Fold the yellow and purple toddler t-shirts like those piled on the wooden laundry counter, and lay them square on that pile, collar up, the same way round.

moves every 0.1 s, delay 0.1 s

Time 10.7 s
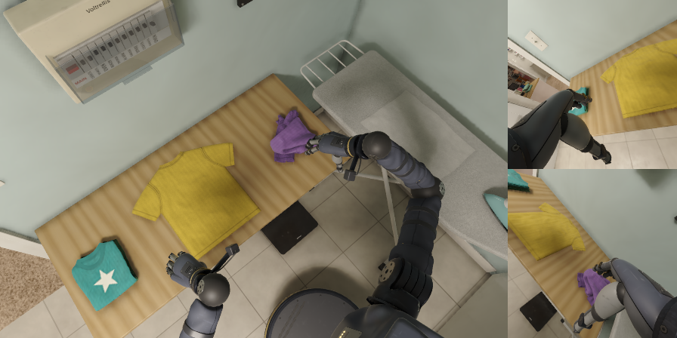C567 R555747360500600500416500554096t515488623i521606624m504606625r487607622l472604602e634751337 L457753278500600500584500446096t515512623i521394624m504394625r487393622l472396602e455728191

hold
B504500500
B513500500
B525500500
B538500500
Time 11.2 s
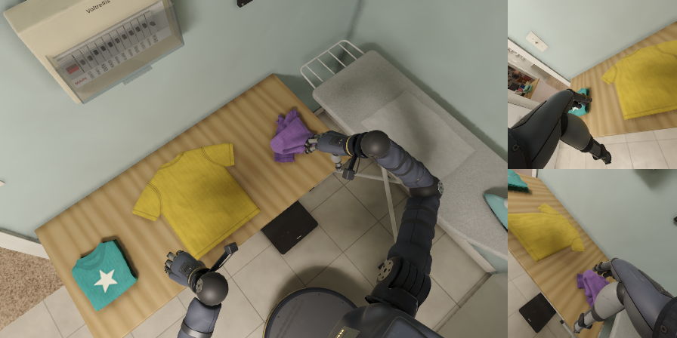C567 R553746362500600500416500554096t515488623i521606624m504606625r487607622l472604602e632751339 L455753280500600500584500446096t515512623i521394624m504394625r487393622l472396602e453728192

B549500500
B556500500
B561500500
B564500500
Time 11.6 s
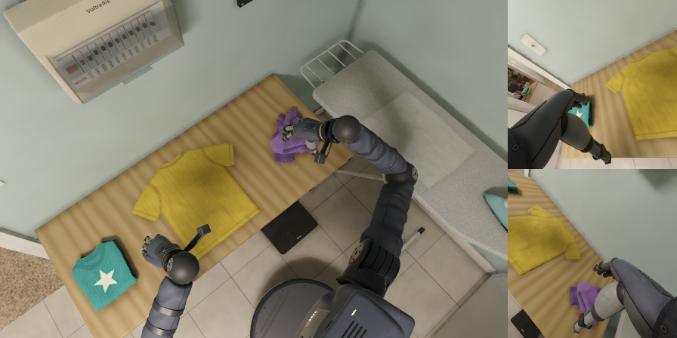C567 R534747374500600500416500554096t515488623i521606624m504606625r487607622l472604602e616751349 L436753292500600500584500446096t515512623i521394624m504394625r487393622l472396602e436728202

B563500500
B560500500
B554500500
B545500500
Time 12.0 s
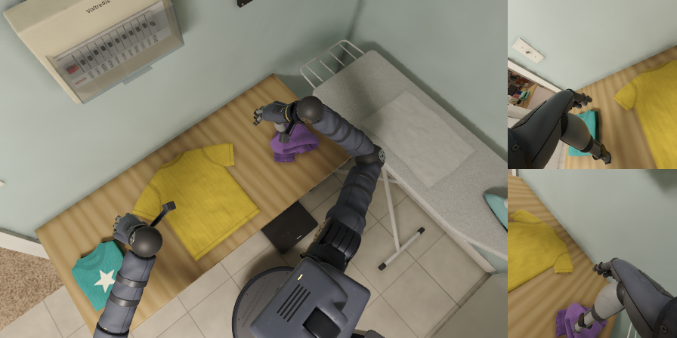C567 R511747389500600500416500554096t515488623i521606624m504606625r487607622l472604602e593751364 L413754307500600500584500446096t515512623i521394624m504394625r487393622l472396602e414728217

B534500500
B523500500
B510500500
hold
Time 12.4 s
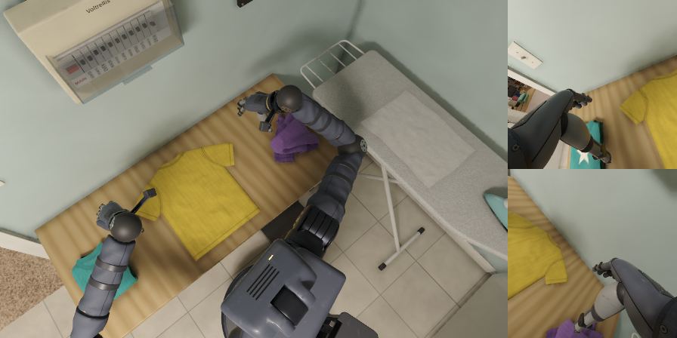C567 R500747396500600500416500554096t515488623i521606624m504606625r487607622l472604602e580751373 L402754314500600500584500446096t515512623i521394624m504394625r487393622l472396602e400728226

hold
hold
hold
hold
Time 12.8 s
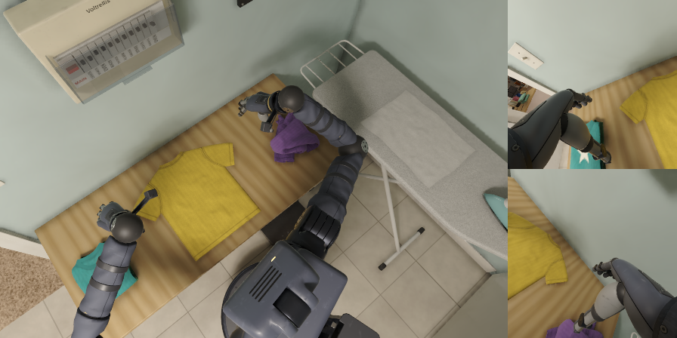C567 R501746396500600500416500554096t515488623i521606624m504606625r487607622l472604602e580751373 L403753314500600500584500446096t515512623i521394624m504394625r487393622l472396602e400728226

hold
hold
R497500502500495500500t500503501i500497501m500497500r500497500l500498501 L516500498500507500500t500497501i500503501m500503500r500503500l500502501
R492502505500491500500t500511501i500489501m500488500r500488500l500491504 L531501498500514500500t500489501i500511501m500512500r500512500l500509504
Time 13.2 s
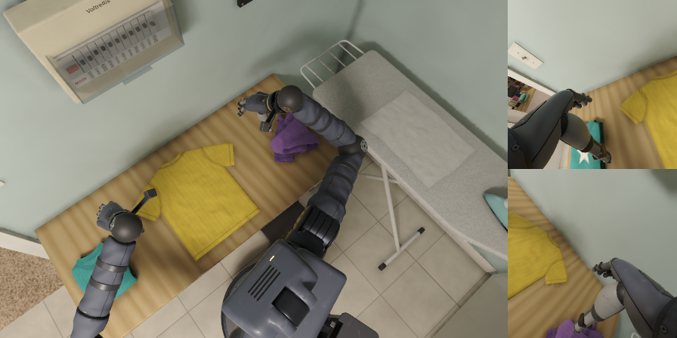C567 R500747396500600500416500554096t515488623i521606624m504606625r487607622l472604602e580751373 L403753314500600500583500445096t515512623i521394624m504394625r487393622l472396602e400728226

R490504506500489500500t500512501i500489501m500488500r500488500 L537502498500517500500t500488501i500511501m500512500r500512500l500508504
R490505506500489500500t500512500i500488500m500488500r500489500 L537502498500517500500t500488500i500512500m500512500r500512500
R491505505500489501500t500511500i500489500m500488500r500488500l501493503 L536504499500516500500t500489500i500511500m500512500r500512500l501507503
R491507504500489501500t500512500i500489500m500488500r500488500l501486503 L536505500500517500500t500488500i500511500m500512500r500512500l501513503
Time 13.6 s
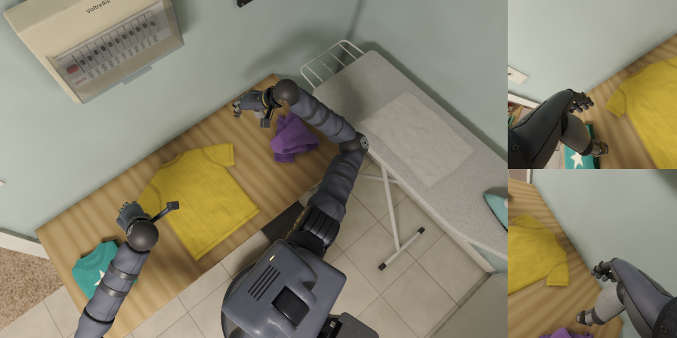C567 R496748399501600500408501539075t515502624i521591626m504592625r488593622l472595606e580748374 L419754313500600500567500426075t515498624i521409626m504408625r488408622l472404606e400730226

R491509505500489500500t500513500i500489500m500488500r500488500 L535506501500517499500t500487500i500511500m500512500r500512500
R491510505500489500500t500504500i500499500m500499500r500495500l500494501 L534507501500517499500t500497500i500501500m500501500r500505500e502503506
R491511504500489501500t501514498i500494499m500497499r500496500l500496500 L533508501500516500500t500487498i500506499m500503499r500504500l500505500
R491512503500489501500t500503500i500496500m500496500r500497500 L533508502500516500500t500497500i500504500m500504500r500503500
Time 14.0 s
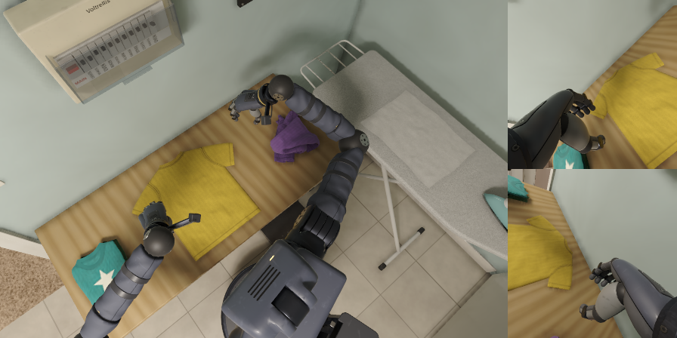C567 R492752401500600500403500523053t515514624i521582626m504582625r488580622l473583609e579745374 L434757314500600500546500411054t515487624i521418626m504418625r488420622l473417609e401732228

R492513503501489500500i500498500m500498500 L533509503500517499500t500501500i500501500m500502500
R492514503501489500500t500511498i500492499m500494499 L532510504500517499500t501490499i500506500m500504500
R492515503500489500500t500499500i500499500m500499500 L531511504500517500500t500501500i500501500m499500500
R492515502500488500500 L531512505500516500500t500492499i500505499m500503499
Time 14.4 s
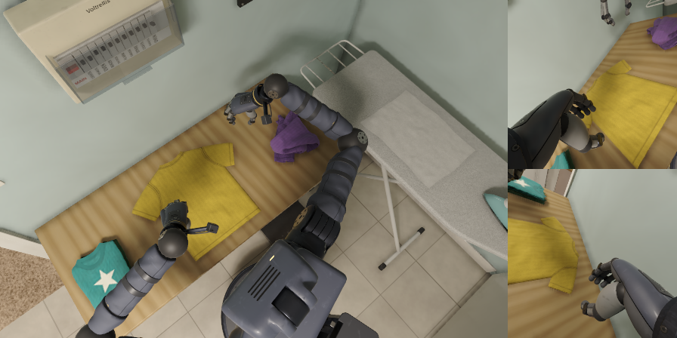C567 R489758402500600500400500507037t515523623i521574625m504577625r488578622l473580609e578744375 L448761315500600500523500403041t516479624i521424625m504422625r488423622l473420609e402735232

R492516502500488500500m500501501 L530513506500516500500t499506501i500498500m500501500
R492518502500489500500 L529514506500517500500
R493519501500489501500 L529515507500517499500m500499501
R494519500500489500500t500499500 L529515507500516499500t500502500
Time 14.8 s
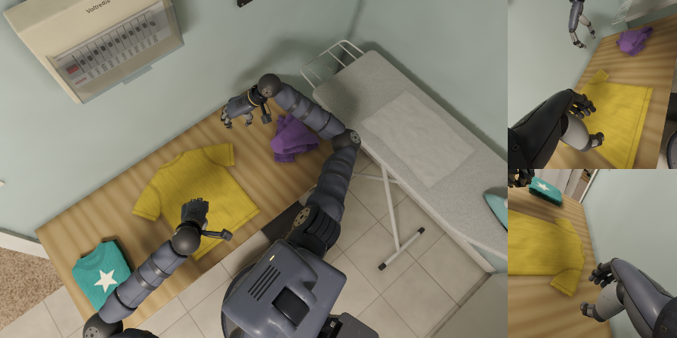C567 R485766403500600500401500489044t515518624i521576625m504577625r488577622l473580609e574748376 L461767318500600500498500400044t515482625i521423625m504424625r488423622l473420609e404739238

R494519500500489500500 L528515508500516500500
R494519500500489500500 L527516509500517500500
R494521500500489500500 L526517510500517500500
R494521500500489500500 L526518511501516499500
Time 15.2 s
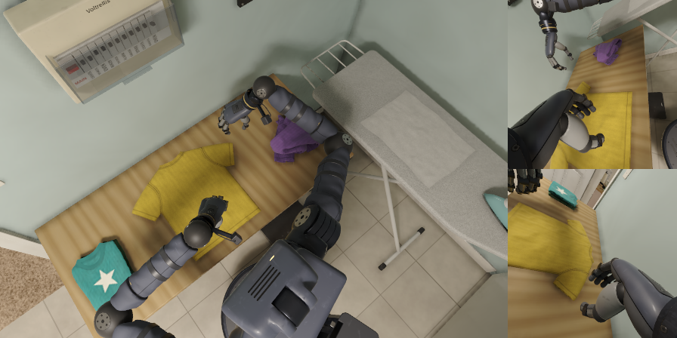C567 R483774403500600500404500473045t515517624i521576625m504577625r488577622l473580609e569754377 L473774322500600500473499404045t515483624i521423625m504423626r488423622l473420609e408744245

R494521499500489500500 L525519511501516499500
R495521498500489500500 L525519512500517500500
R495522498500489500500 L524519513500517500500e513507517
R495522498500489500500 L523519514500516500500e514507517
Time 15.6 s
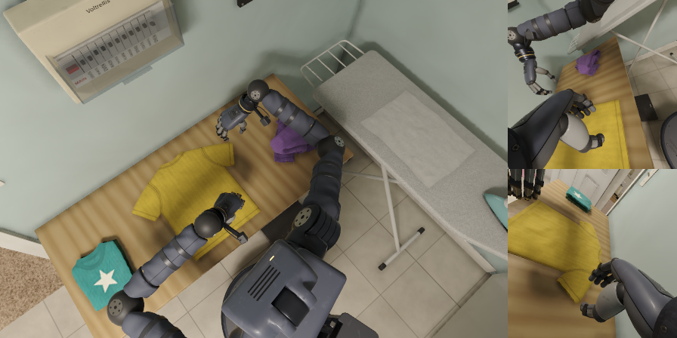C567 R480784402500600500410500457045t515517624i521576625m504577625r488577622l473580609e564759376 L484782327500600500450500414045t515483624i521423625m504423626r488423622l473420609e413749252

R496523497500489500500 L523521514500516500500e514504517
R496524497500490500500 L523522515501516500500e514496519
R496527497500492500500 L522526516501514500500e516501518
R496530496500494500500 L521531517500511499500e521515517
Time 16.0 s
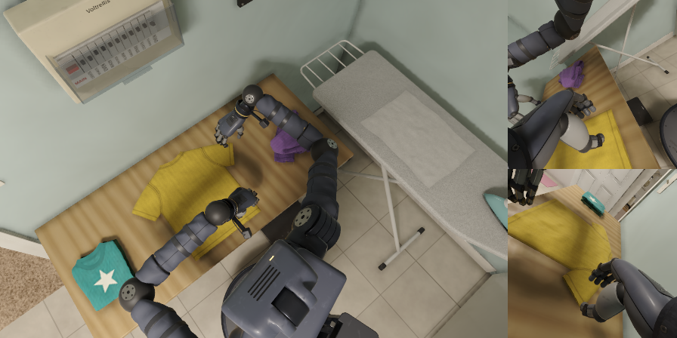C567 R478794401500600500418500443045t515517624i521576625m504577625r488577622l473580609e560763376 L494792333499600500431500428045t515483624i521423625m504423626r488423622l473420609e420750260

R496531496500495500500 L521536517500508499500e525526514
R496530497500495500500 L518536515501506500500
R498518498 L511524508501504500500
R499506499
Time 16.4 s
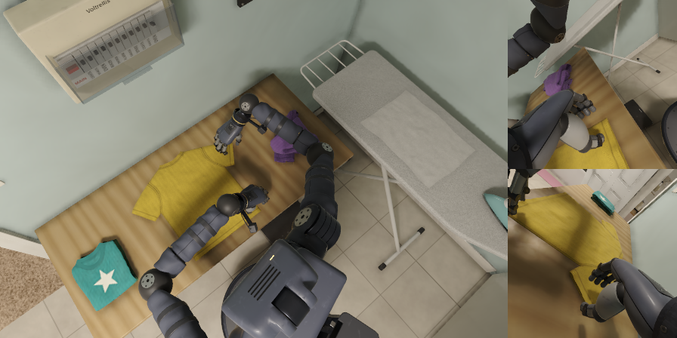C567 R477807400500600499422500437045t515517624i521576625m504577625r488577622l473580609e557768374 L503807340500600500423500437045t515483624i521423625m504423626r488423622l473420609e429758266

L500500499
R500499499
hold
hold
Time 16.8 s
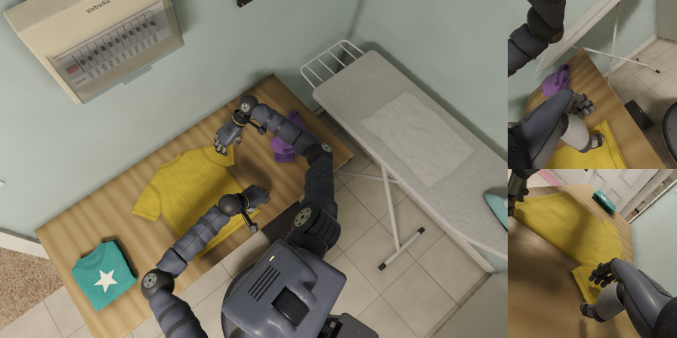C567 R477807400500600499422500437045t515517624i521576625m504577625r488577622l473580609e556769374 L503807340500600500422500437045t515483624i521423625m504423626r488423622l473420609e431759267

R500502500 L500502500
R500504500 L500505500
R500506500 L500506500
R500506500 L500505500
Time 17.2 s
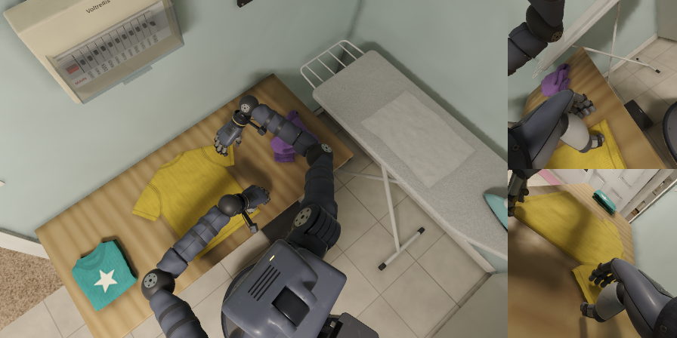C567 R477809400500600500422500437045t515517624i521576625m504577625r488577622l473580609e556769374 L503809340500600500422500437045t515483624i521423625m504423626r488423622l473420609e431760267

R500506500 L500505500
R500505499 L500505499
L500503499
hold
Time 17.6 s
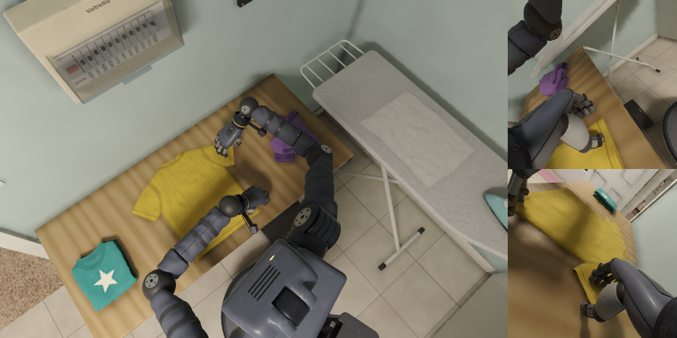C567 R477811400500600499422500437045t515517624i521576625m504577625r488577622l473580609e556770373 L503811340500600500422500437045t515483624i521423625m504423626r488423622l473420609e431761266

R500500500 L500500500
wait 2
R499500500 L500501500
R499501500 L500502500
R500502500 L500502499
R500502500 L500502499
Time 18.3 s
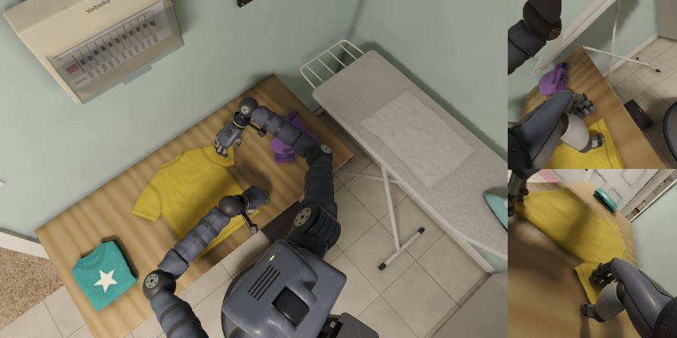C567 R476811400500600499422500437045t515517624i521576625m504577625r488577622l473580609e556770373 L503811340500600500422500437045t515483624i521423625m504423626r488423622l473420609e431761266

R500502500
hold
Lt501500500
hold
Rt500504500i500496500m500496500r500496500l500496500 Lt501496500i500504500m500505500r500504500l500504500
R500502499t500505500i500495500m500495500r500495500l500495500 L499502500t501495500i500505500r500505500l500505500
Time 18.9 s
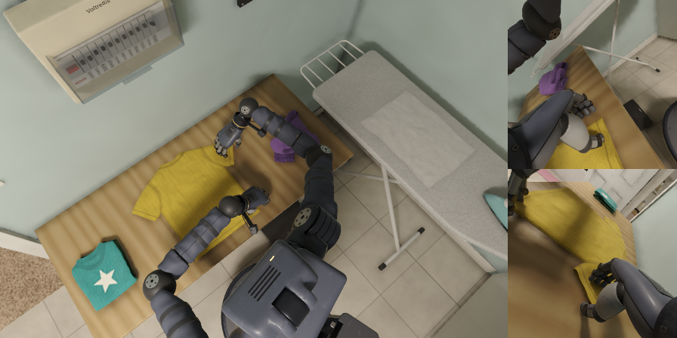C567 R476812400500600499422499437044t515517624i521576625m504577625r488577622l473580609e556770373 L503812340500600500422500437045t514483624i521423625m504423626r488423622l473420609e431761266

R499502498i500495500m500495500r500495500l500495500 L498502499i500505500m500506500r500505500
R499503498t500504500i500495500m500495500r500495500l500495500 L498503498t500495500i500505500m500506500r500505500l500505500
R498503499t500503500i500495500m500495500r500495500l500495500 L498503498i500505500m500506500r500505500l500505500e500509496
R499503499t500503500i500495500m500495500r500495500l500495500 L498503498t501496500i500505500m500506500r500505500l500505500e502513495
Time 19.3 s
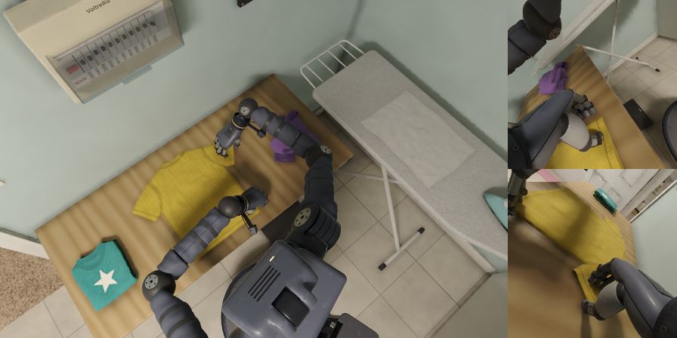C567 R476812399499600499422499437034t515522624i521571625m504571625r488572622l473574609e556771373 L502812340500600500422500437035t514480624i521429625m504430626r488429622l473426609e431762266

R499503499t500503500i500495500m500495500r500495500l500495500 L497503499t501496500i500505500m500506500r500505500l500505500e502511495
R499503499t500504500i500495500m500495500r500495500l500495500 L497503499t501496500i500505500m500506500r500505500l500505500e500506496
R499503499t500504500i500495500m500495500r500495500l500495500 L497503499t501496500i500505500m500506500r500505500l500505500
R499503499t500504500i500495500m500495500r500494500l500495500 L497503499t501496500i500505500m500506500r500505500l500505500
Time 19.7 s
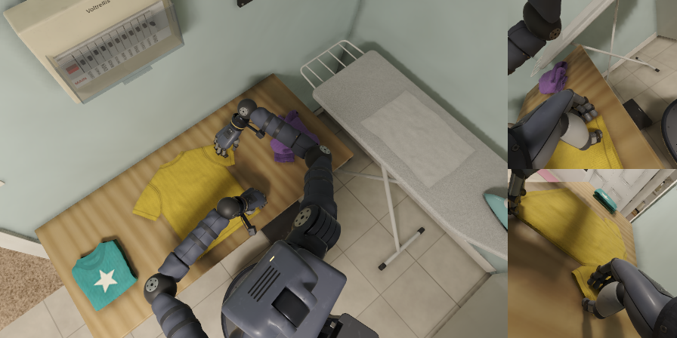C567 R475812399499600499422499437025t515525624i521566625m504566625r488565622l472567609e555771373 L502812339500600500422500437024t514475624i521435625m504437626r488435622l473432609e431765264

R499503499t500504500i500495500m500495500r500494500l500495500 L497503499t501496500i500505500m500506499r500505500l500505500
R499503499t500504500i500495500m500495500r500494500l500495500 L498503499t501496500i500505500m500506499r500505500l500505500
R499503500t500504500i500495500m500495500r500494500l500495500 L498503499t501496501i500505500m500506500r500505500l500505500
R498503500t500505500i500495500m500495500r500494500l500495500 L497503499t501496500i500506500m500505500r500505500l500505500
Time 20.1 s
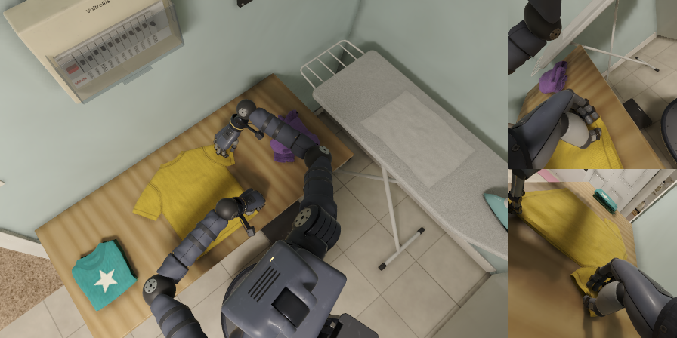C567 R474812398499600499422499437015t515530624i521560626m504560625r488558622l472561609e555771373 L501812338500600500422500437013t514471624i521441626m504445625r488441622l472439609e430765263

R498503499t499505500i500494500m500495500r500494500l500495500 L497503498t501495500i500506500m500505500r500506500l500505500
Rt499505500i500494500m500495500r500494500l500495500 L497503498t501494500i500506500m500506500r500506500l500505500
R499504499t500505500i500494500m500495500r500494500l500495500 L497503499i500506499r500506500l500505500
Rt500505500i500494499m500495500l500495500 Lt501494500i500506498r500505500l500505500
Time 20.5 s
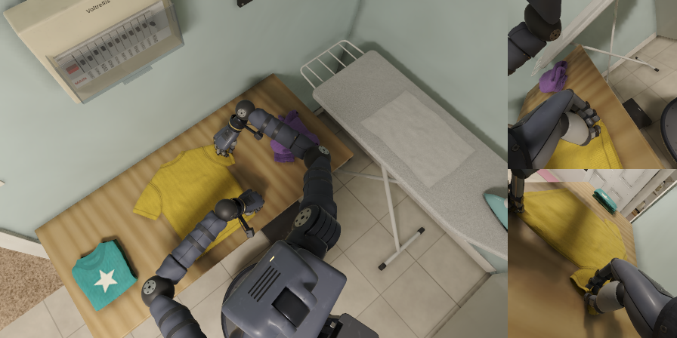C567 R473812397500600499422499437004t515535624i521554626m504554625r487551622l472555609e555772373 L500812337500600500422500437003t514466624i521447626m504450626r488448622l472445609e430765263

Rt500506500i500495499m500495500l501496500 Lt501493500l500505500
Rt500507500m500495500 L499504500t501496499i500503499
Rt500506499i500497499m500499500 Lt502484495i499509497m501506497
Rt502518493i499490496m500496497 Lt504472488i498516493m501510495
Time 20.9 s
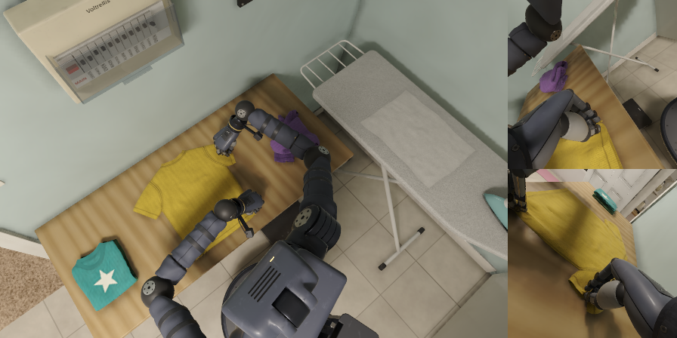C567 R473812397499600500422499437000t515537626i521551626m504550626r488547622l473549609e554772373 L500811337500600501422501437000t514465626i522449626m504451627r488453622l472451609e429765262

Rt503530486i498483492m501492495 Lt505463482i497520490m501512493
Rt505538481i497479490m501489495
R500503501m501490495 Lt506464482
hold
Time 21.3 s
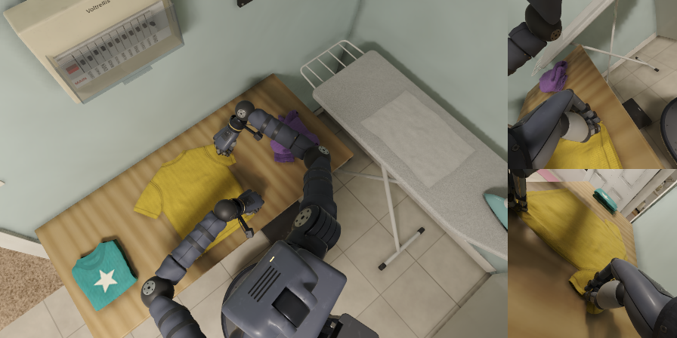C567 R473812397500600500422499437000t515539625i521550625m504549625r488547622l473549609e554772373 L500812337500600501422501437000t515464625i521450625m507451627r488453622l472451609e429765262

hold
Rm502490495 Lm497512493
hold
hold
hold
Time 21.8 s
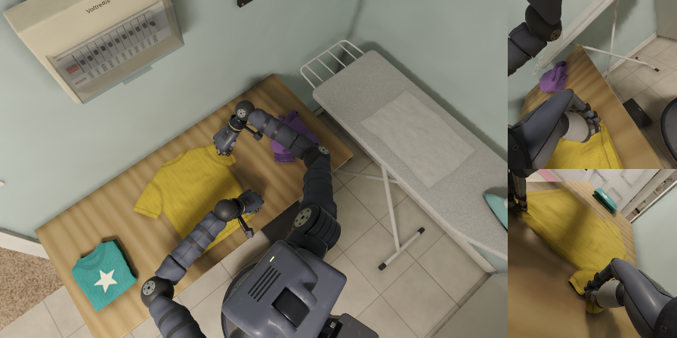C567 R473812397500600500422500437000t515541625i522550625m507550626r488547622l473549609e554772373 L500812337500600501422501437000t515464625i522450626m507451627r488453622l472451609e429765262

hold
hold
R500493499501500498500 L498497500501500499500
R498481498502500497500 L498492499502500497500
R495475496503500497500 L497489498503500496500
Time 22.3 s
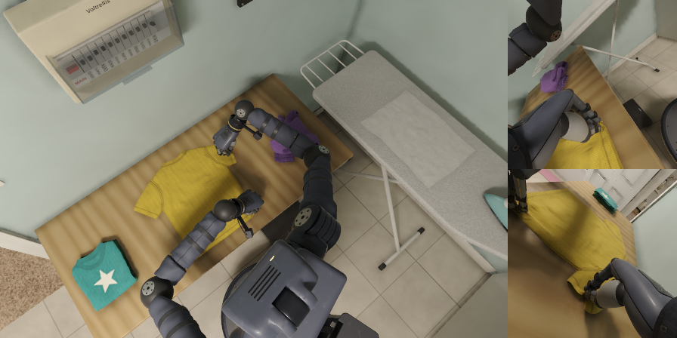C567 R473809397501600501422501437000t516541625i522550626m508551626r488547622l473549609e554771373 L499811337501600502422502437000t515464625i522450626m507451627r488453622l472451609e429765262

R493476494503500497500 L497489497503500496500
R491479492502500496500 L496490497503500496500
R489481491502500497500 L495491496503500496500
R487482490503500497500 L494493496503500496500
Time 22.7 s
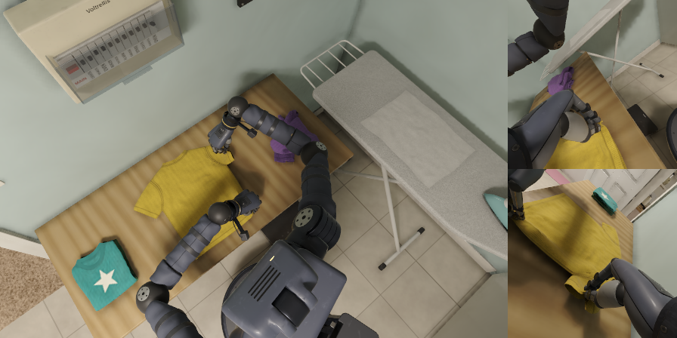C567 R470800394506600505422508437000t516541625i522550626m508551626r488547622l473549609e551768375 L498806336507600506423509437000t515464625i522450626m507451627r488453622l472451609e426766258

R485483488503500497500 L494493495503500496500
R483485486502500497500 L494493494503500496500
R482487485502500497500 L493494494503500496500
R481489484503500497500 L493495494503500496500
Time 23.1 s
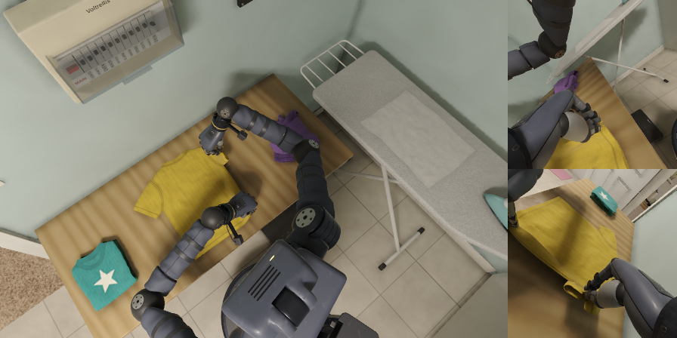C567 R463793389511599509423514438000t516541625i522550626m508551627r488547622l473549609e545767376 L496803334513599511423517438000t515464625i522450626m507451627r488453622l472451609e423767253

R480491484503500497500 L492496494503500496500
R479493483503500497500 L492498493503500496500
R480495484502500497500 L493498493503500496500
R488498490 L495499496
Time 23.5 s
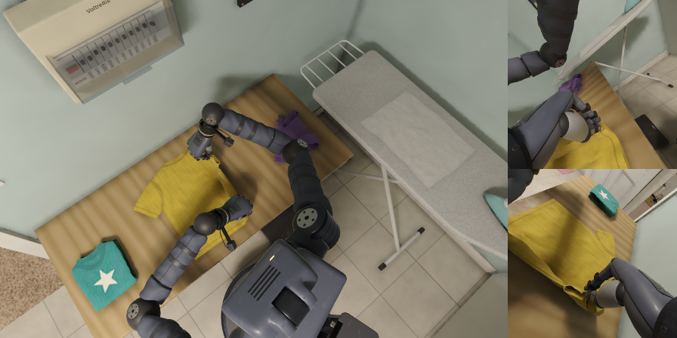C567 R455789382515598513424520439000t516541625i522550626m508551627r488547622l473549609e535766376 L493802332519597515425524439000t515464625i522450626m507451627r488453622l472451609e420770247

hold
R501500500500500500500
hold
hold
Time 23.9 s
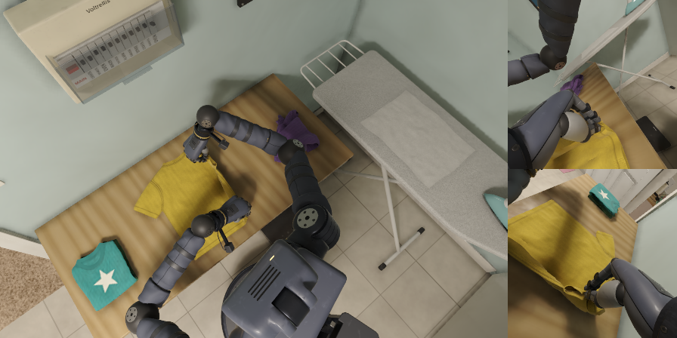C567 R453789381517598513424521439000t516541625i522550626m508551627r488547622l473549609e532766376 L492801331520597516425526439000t515464625i522450626m507451627r488453622l472451609e419771245

hold
hold
hold
R491501493501500499500 L497500497502500498500
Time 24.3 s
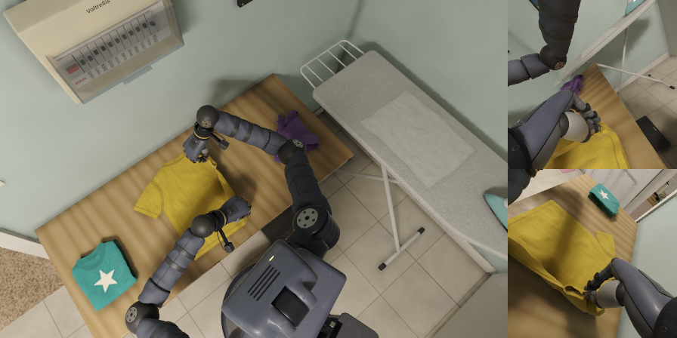C567 R453789381516598513424521439000t516541625i522550626m508551627r488547622l473549609e532766376 L492801331520597516425526439000t515464625i522450626m507451627r488453622l472451609e419771245

R482502486503500497500 L493500494503500497500
R478503482503500496500 L491501492503500496500
R479505482503500496500 L491502492503500496500
R481508484503500497500 L493503494503500496500
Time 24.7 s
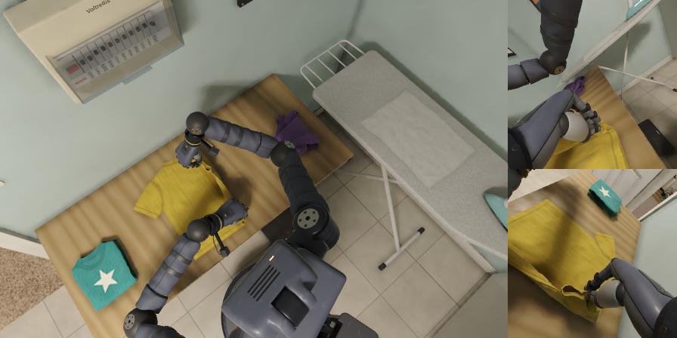C567 R446790375521596516425526439000t516541625i522550626m508551627r488547622l473549609e525766375 L489801329525595520426531440000t515464625i522450626m507450627r488453622l472451609e418772241

R482510485503500497500 L493504495503500496500
R483512486503500497500 L493506495503500496500
R484514487502500497500 L494506495503500496500
R487516489502500498500 L494507495503500496500
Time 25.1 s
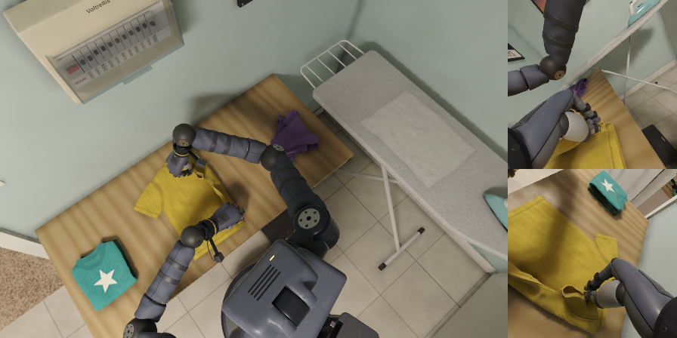C567 R438795369526595520426533441000t516541625i522550626m508551627r488547622l473549609e516767371 L486803327530592524428539442000t515464625i522450626m507450627r488453622l472451609e417776234

R489517491503499498500 L496508496503500496500
R491519492503499497500 L496509497503500496500
R492520493503500497500 L497509497503500496500
R494521495503500497500 L498509498503500496500
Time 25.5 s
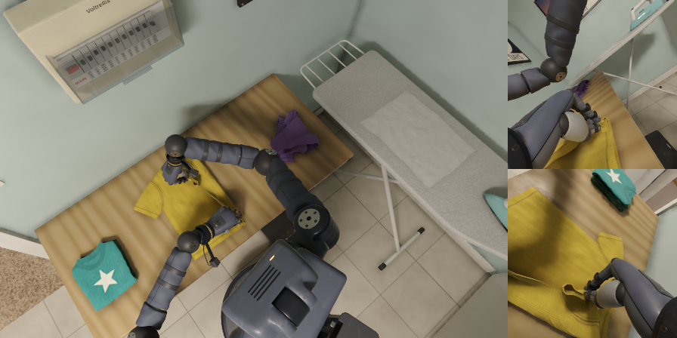C567 R434802365529593524428538442000t516541625i522550626m508551627r488547622l473549609e511769368 L485807326535589528431545444000t515463625i522450626m507450627r488453622l472451609e418780228

R497520497502500497500 L498508498503500497500
R499512499 L499505499502500498500
L500502500
R500501500501500500500
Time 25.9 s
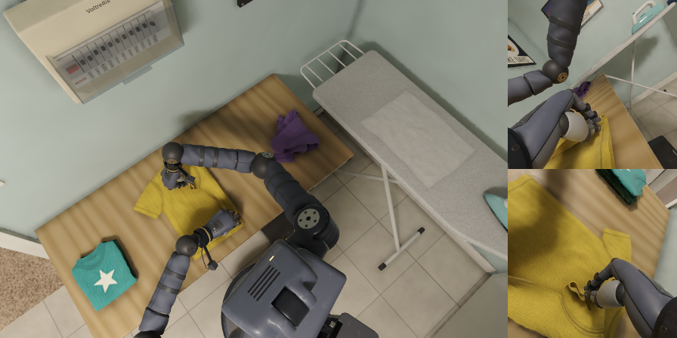C567 R433809364532591526429542443000t516541625i522550626m508551627r488547622l473549609e509771366 L484809325539587532433550445000t515463625i522450626m507450627r488453622l472451609e420784225

hold
R500500500
Rt504534482r500501500 Lt504466483i497520491m498512493
Rt502521490i498491496m496497497r499508501l498507501 Lt503478490i498509496m497503496r499492501l498493501
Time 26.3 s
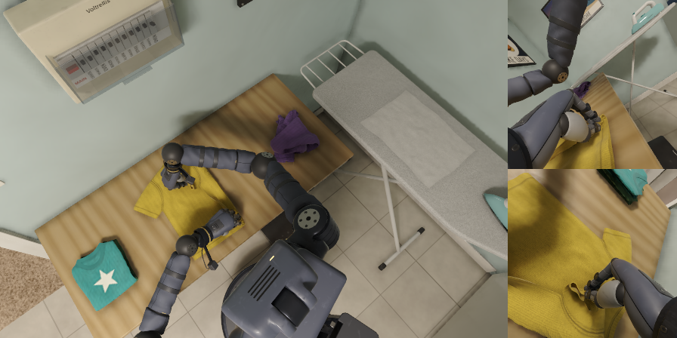C567 R433809364532591527429542443000t516541625i522550626m508551627r488547622l473549609e509771366 L484809325539587531433550445000t515463625i522450626m507450627r488453622l472451609e421784225

R500499500t500494499i499512501m496514500r499521501l497518502 L500499500t501502498i499488501m498485500r499478501l498481502
R499498500t499474500i501527500m498522499r500529500l500530500 L500498499t500521500i500473500m498474499r498468501l500470500
R499497499t500470500i500527499m499527500r500521499 L499497499t500527501i500471499r500478500
R498497498t500477500i499519499m500516499r501509499 L498497498t500522501i500481499r502491498e496496499
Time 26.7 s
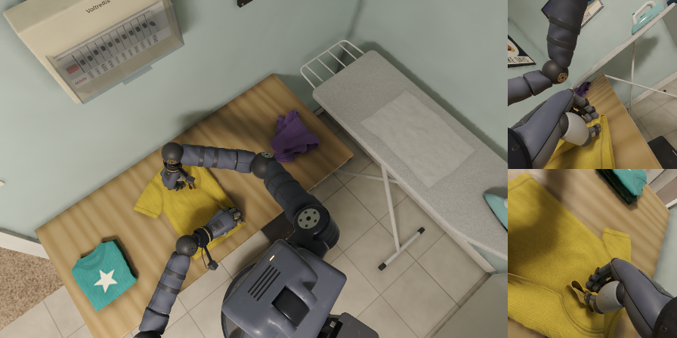C567 R432808364532591527429542443024t515528625i523567626m504567626r487570623l471572611e508771366 L484809325539587531433550445025t515472624i521433626m504432626r486428623l470428611e420784225

R497496497t500492499m499508499r501506499l501506499 L497497498t500510500m500492500r502496498l501494499
R497496497t500499500 L496498497t500506500
R496496497m500501500 L495497497t500505500m500497500r500497500
R496496497r500502500 L496496497
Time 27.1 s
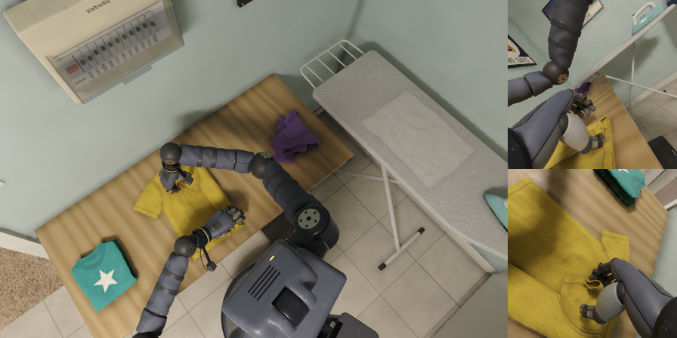C567 R431807363532591527429542443050t515514624i521579625m504579625r488579622l472582609e507770366 L483807324539587531433550445050t515486624i521421625m504421626r488421621l472418609e419783224

R496495496 L496495497t500501500
R496494496 L496494496t500498500
R495492496499500500500 L495492495500500501500
R496487498497501503500 L495488496497500504500
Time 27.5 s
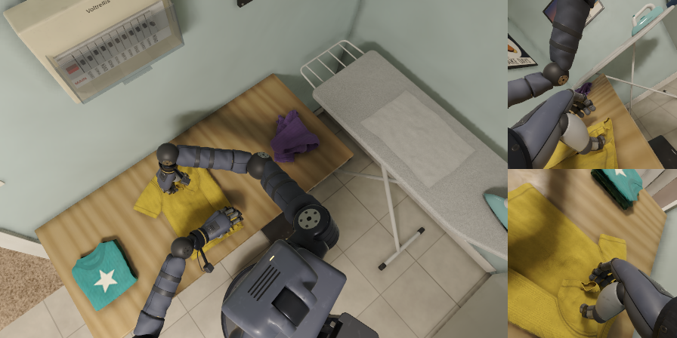C567 R429805362533591527429542443050t515514624i521579625m504579625r488580622l472582609e505770365 L481805322539587531433550445052t515487624i521421625m504421626r488420622l472418609e418782222

R497482499495503507500 L496484497494500507500
R498481500494503508500 L497482498493500509500
R499481501494503508500 L498482498493500509500
R498480501494503508500 L497483497492500509500
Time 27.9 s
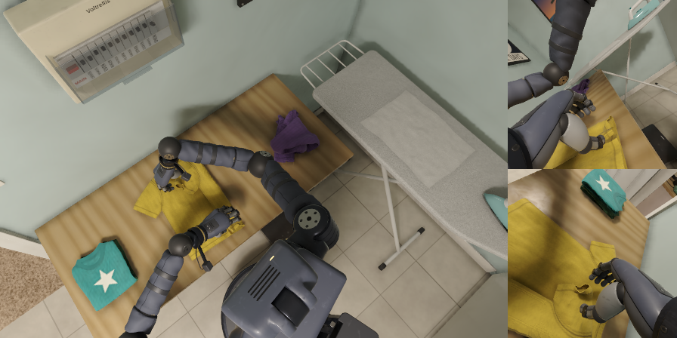C567 R428797361525595519424531443050t515514624i521579625m504579625r488580622l472582609e506769366 L479799321529593524428538442051t515486624i521421625m504421626r488420622l472418609e413774225

R498481500494503508500 L497483497492500509500
R498481500494503508500 L497483497493500509500
R499482500495503507500 L497484497493500508500
R499488500497501504500 L498489498496500505500
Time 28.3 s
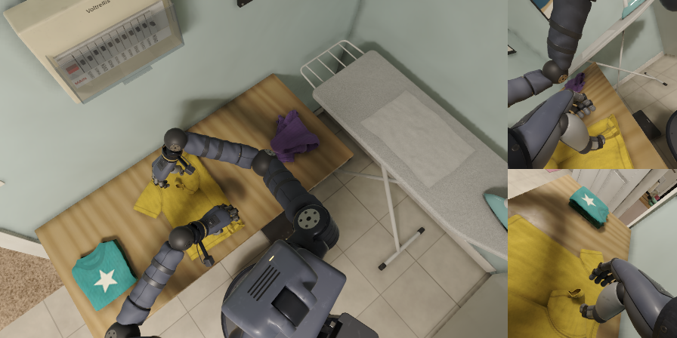C567 R426789361514599509419517444050t515514624i521579625m504579625r488580622l472582609e509769367 L477792319516598514424521438051t515486624i521421625m504421626r488420622l472418609e409764232

hold
R500500500500500500500
L499500500500500500500
R502500502t500504500i500496500m500496500r500496500l500497500 L501501502t500496500i500504500m500504500r500504500l501503500
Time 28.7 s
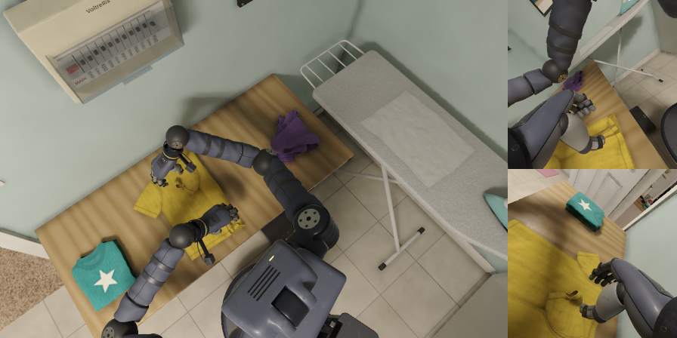C567 R426787361511599508418514445050t515514624i521579625m504579625r488580622l472582609e510769368 L476790319514598511424518438051t515486624i521421625m504421626r488420622l472418609e408760234

R509501511501500502500t501508500m500498500l500496500 L506502508498501502500t500495500i500502500m500502500l501504500e503493514
R516502522501501505500t500503500i500497500m500497500r500497500l500498500 L510505515497502505500t501485498i500507499m500504499
R521503528501501506500t501508499i500496499m500498499l500498500 L512507519496503506500t500497500i500502500m500501500
R522505529502501507500t500499500i500499500m500499500 L512509518496503506500t501490498i500507499m500504499
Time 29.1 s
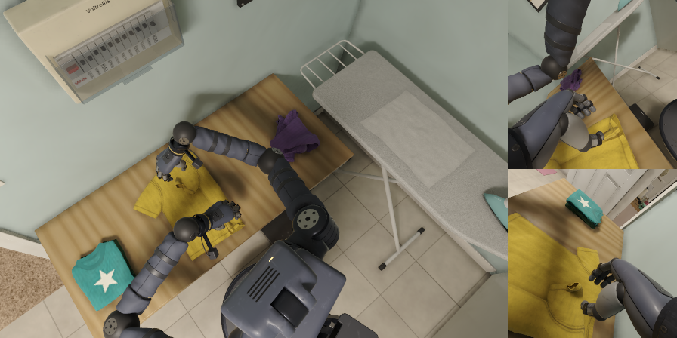C567 R431788367507599509417511445042t515519624i521576625m504576625r488576622l472579609e515770370 L479791323509599508422512439037t515477624i521426625m504424625r488424622l473422609e410758240

R521507527503501507500 L510510515496502505500t499506501i500498501m499500500
R520509525503501507500 L508511512496502505500
R520513524502501508500 L507512511496502506500m500499500
R520517523502501509500e537506501 L507514509496503506500i500499500
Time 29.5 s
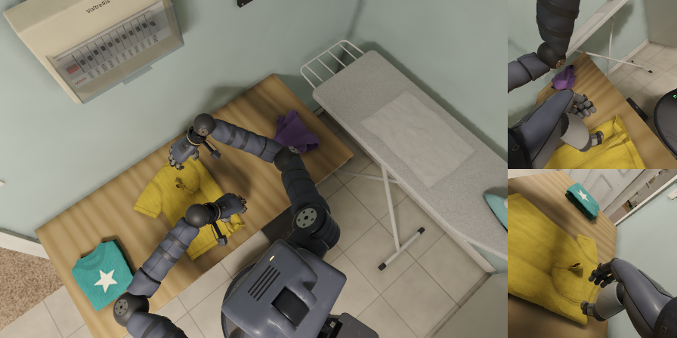C567 R439791379496599513415503447041t515519624i521575625m504576625r488576622l472578609e528772372 L483796329502600501419502441040t515480624i521425626m503425625r488424622l473422609e415756251

R518521520503502510500 L507516507497502505500
R514523515504502510500 L506517505498502504500
R509528508502501507500 L504519503
R505530504 L502519502
